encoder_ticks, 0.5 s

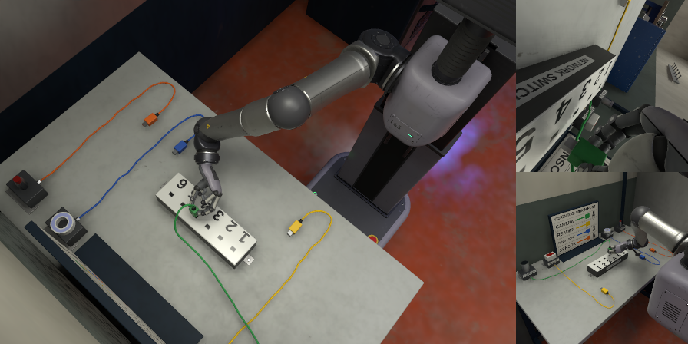R joints 105 6 -37 89 -57 90 -40, 573 -279 98, 91 2 -41, -2 100 2, 17, tips 13 24 104, 20 53 105, 5 53 105, -8 36 47. Torso joints 802. Base. Camera 812 52 1281, -33 -22 -92, -66 75 6
3244,2111,1633,3063,1400,3069,1592,17,13,24,104,20,53,105,5,53,105,-8,36,47,802,0,0,2048

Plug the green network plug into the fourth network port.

3231,2109,1632,3054,1401,3062,1581,2,15,42,98,19,45,102,4,45,102,-8,36,47,802,0,0,2048
